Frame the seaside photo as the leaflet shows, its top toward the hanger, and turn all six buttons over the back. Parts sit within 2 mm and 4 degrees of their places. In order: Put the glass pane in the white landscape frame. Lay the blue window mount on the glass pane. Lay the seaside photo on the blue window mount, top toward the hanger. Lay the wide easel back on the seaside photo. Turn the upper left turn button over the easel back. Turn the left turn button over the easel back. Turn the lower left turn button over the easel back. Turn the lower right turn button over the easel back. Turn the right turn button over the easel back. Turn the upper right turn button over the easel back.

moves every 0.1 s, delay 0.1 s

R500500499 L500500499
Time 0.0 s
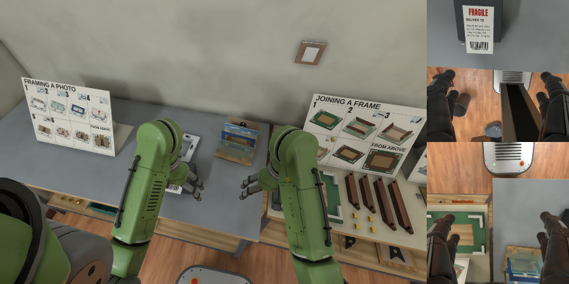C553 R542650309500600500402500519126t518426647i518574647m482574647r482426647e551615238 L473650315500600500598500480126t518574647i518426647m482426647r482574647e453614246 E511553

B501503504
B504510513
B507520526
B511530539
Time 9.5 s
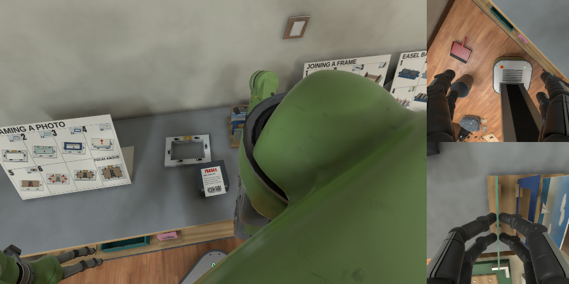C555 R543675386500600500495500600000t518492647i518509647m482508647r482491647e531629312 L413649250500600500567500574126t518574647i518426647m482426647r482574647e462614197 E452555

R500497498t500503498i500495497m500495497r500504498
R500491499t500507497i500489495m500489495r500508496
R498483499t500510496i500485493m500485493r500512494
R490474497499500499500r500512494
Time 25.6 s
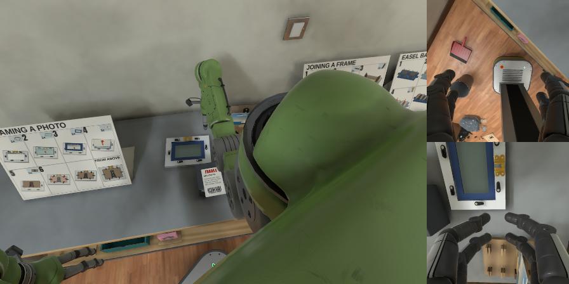C555 R499672395500600492494508599019t518483646i518517646m482518646r482483646e513624325 L413650250500600500567500574126t518574647i518426647m482426647r482574647e462615197 E452555

R550482517504500499500
R551490518503500500500t500499500
R552498518502501500500
R552501518502501499500
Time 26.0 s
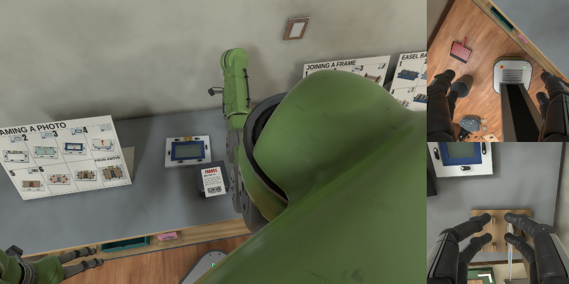C555 R522666403499600497494503600020t518482647i518518647m482518646r482482647e522621329 L413650250500600500567500574126t518574647i518426647m482426647r482574647e462615197 E452555

R548501516502500499500
R536500512502500500500
R523500507502500500500
R510500502
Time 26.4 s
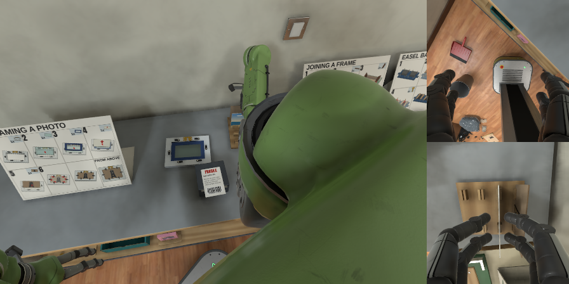C555 R539667409499600499495501600020t518482646i518518647m482518646r482482647e531617334 L413650250500600500567500574126t518574647i518426647m482426647r482574647e462615197 E452555

R502499499501500499500
hold
hold
R500506499t500502500i500497500m500498500r500503500
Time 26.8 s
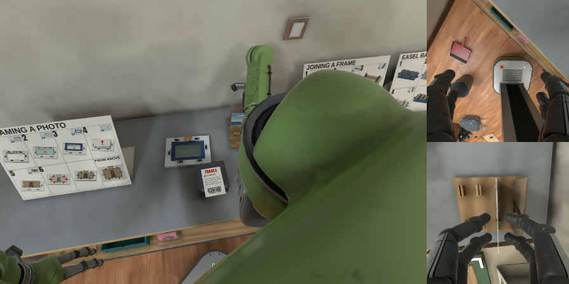C555 R541667410500600500495500600020t518482646i518518647m482518646r482482647e532617335 L413651250500600500567500574126t518574647i518426647m482426647r482574647e462615197 E452555

R500513499t500505500i500495500m500496500r500505500
R500515498m500496500r500505500
R500514498t500505500i500495500m500495500r500506500
R500508499t500505500i500495500m500495500r500506500
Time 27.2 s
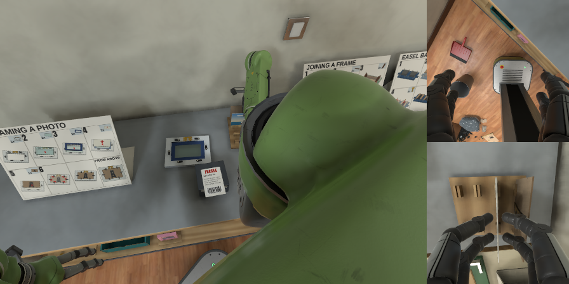C555 R541673410500600500495500600011t518486646i518514647m482514646r482486647e532619334 L413650250500600500567500574126t518574647i518426647m482426647r482574647e462615197 E452555

Rt500505500i500495500m500495500r500506500
Rt500505500i500495500m500495500r500506500
Rt500505500i500495500m500495500r500505500
R500497498t500504500i500495500m500495500
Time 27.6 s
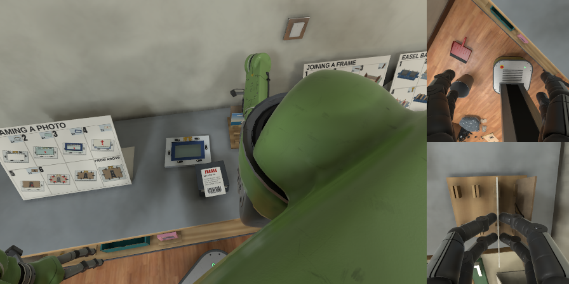C555 R541674410500600500495500600001t518492647i518509647m482509647r482493647e532619334 L413650250500600500567500574126t518574647i518426647m482426647r482574647e462615197 E452555

R500491498t500501499i500497498m500497499r500504498
R499483498500499500500t500504497i500492495m500493496r500509495
R495477496500493500500t500508495i500487493m500488493r500514492
R489476492500485500500t500509496i500486494m500487494r500515493
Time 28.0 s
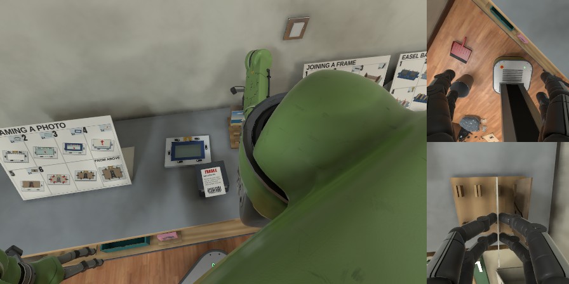C555 R541670410500600500493500600000t518493646i518507646m482508646r482494647e532619334 L413650250500600500567500574126t518574647i518426647m482426647r482574647e462615197 E452555

R477484485500471500500i500487494
R466495478500457500500r500513494
R461500475499450500500
R461501475499449500500
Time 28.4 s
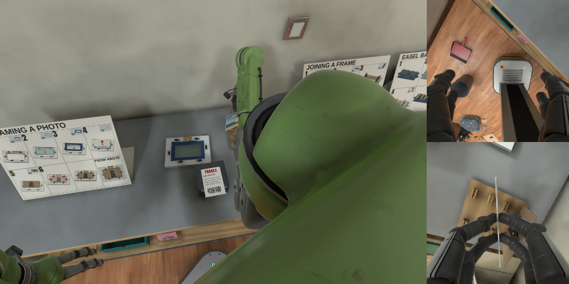C555 R530665403500600501446499584000t518494646i518507646m482507646r482494646e527620329 L413650250500600500567500574126t518574647i518426647m482426647r482574647e462615197 E452555

R461501476499448500500
R461501476498448500500
R461501476498449501500
R461502475498449501500
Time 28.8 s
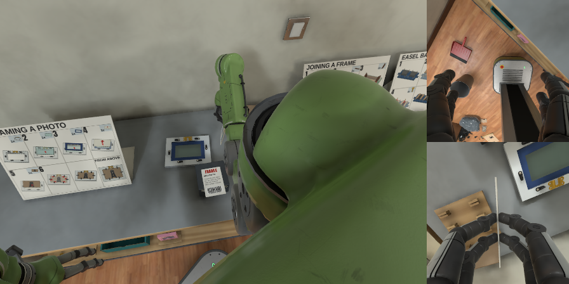C555 R512665393500600500402500520000t518494646i518507646m482507646r482494646e521622320 L413650250500600500567500574126t518574647i518426647m482426647r482574647e462615197 E452555

R461501476497449501500
R461501476496449502500
R462501476496450502500
R462501477496450502500
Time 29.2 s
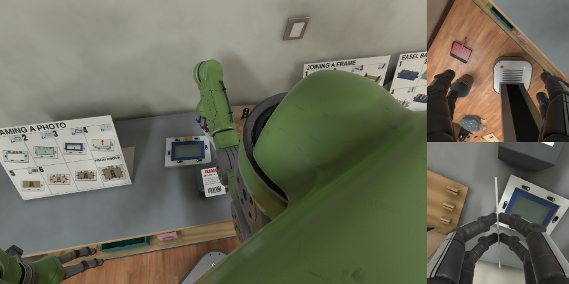C555 R495666383500600495416498445000t518494646i518507646m482507646r482494646e515620314 L413651250500600500567500574126t518574647i518426647m482426647r482574647e462615197 E452555

R462500477495449502500
R463501477495450502500
R466503479495455502500
R472505482494463502500
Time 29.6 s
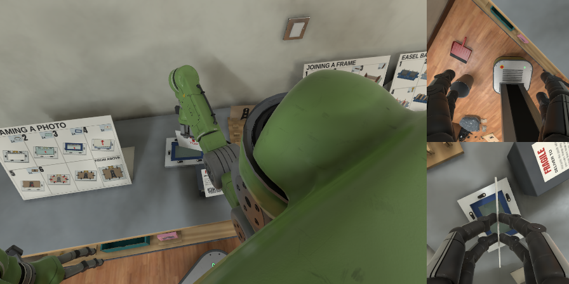C555 R478667373504599490477491403000t518494646i518507646m482507646r482494646e509616310 L413650250500600500567500574126t518574647i518426647m482426647r482574647e462615197 E452555

R483508490492477501500
R493511496492490500500
R499508499495498501500
hold
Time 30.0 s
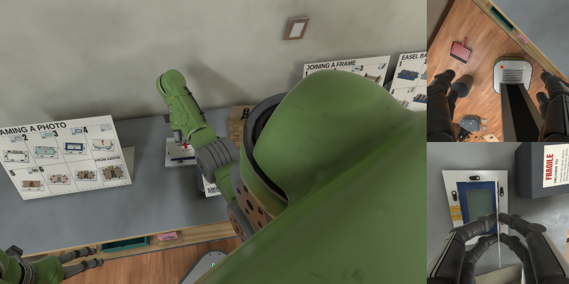C555 R472671369507598480507480402000t518494646i518507646m482507646r482494646e504613313 L413651250500600500567500574126t518574647i518426647m482426647r482574647e462615197 E452555

hold
hold
R501502499
R502505500499501500500
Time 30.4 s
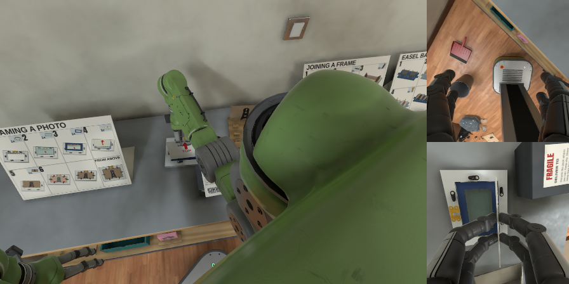C555 R472671369506598480506479402000t518494646i518507646m482507646r482494646e504613314 L413650250500600500567500574126t518574647i518426647m482426647r482574647e462615197 E452555

R501506500
R500505500
R499503499
R498500499
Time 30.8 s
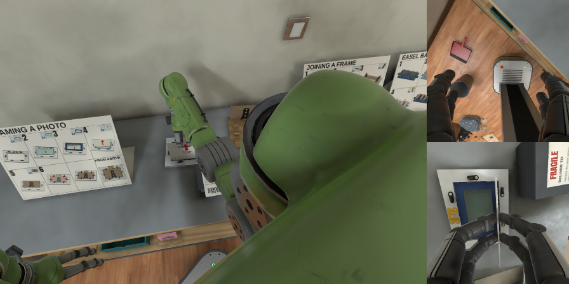C555 R472674369506597478506478403000t518494646i518507646m482507646r482494646e504615314 L413651250500600500567500574126t518574647i518426647m482426647r482574647e462615197 E452555

R499500498500500502500
R500500498500500503500
R502501499500500503500i500488495m500487493
R503502500500500503500
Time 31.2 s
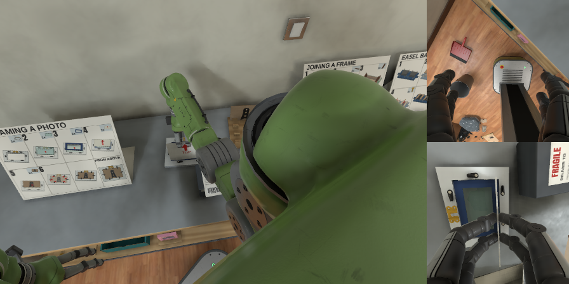C555 R472675369504598479506478403000t518494646i518507646m482507646r482494647e504615314 L413650250500600500567500574126t518574647i518426647m482426647r482574647e462615197 E452555

hold
R502500499500500501500
hold
hold
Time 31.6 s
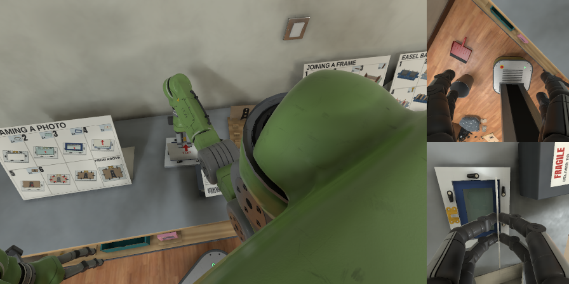C555 R472675369501598478507478403000t518494646i518507646m482507646r482494646e505616314 L413650250500600500567500574126t518574647i518426647m482426647r482574647e462615197 E452555

hold
R500500501501500500500t500504498i500494497m500493497r500507497
R499500503t500499500i500499500m500499500r500501500
R499502506i500501500m500501500r500499500
R500504509t500499500i500502500m500502500r500498500
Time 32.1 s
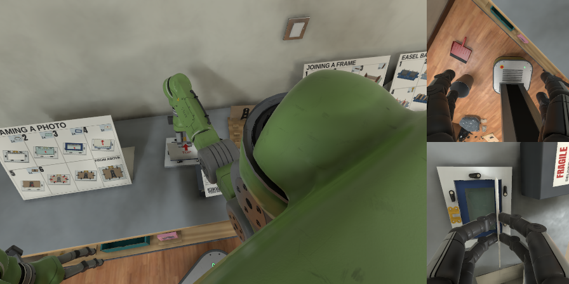C555 R472676371501598479507479402000t518492646i518508647m482508646r482493647e505616314 L413650250500600500567500574126t518574647i518426647m482426647r482574647e462615197 E452555

R500507512t500498500i500502500
R499510513501500500500t500497500i500503500m500503500r500498500
R499512513t500491500i500508500m500509500r500490500
R500514512t500487500i500513500m500514500r500485500
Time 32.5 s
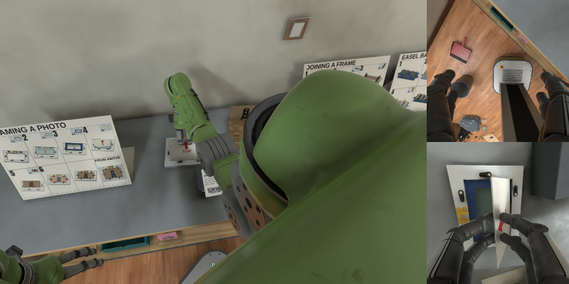C555 R472680376502598479507479402005t518490646i518510647m482511646r482491647e504616319 L413650250500600500567500574126t518574647i518426647m482426647r482574647e462615197 E452555

R500515509t500484500i500516500m500517500r500482499
R500516507m500511500
R500515505r500493500
R500513502
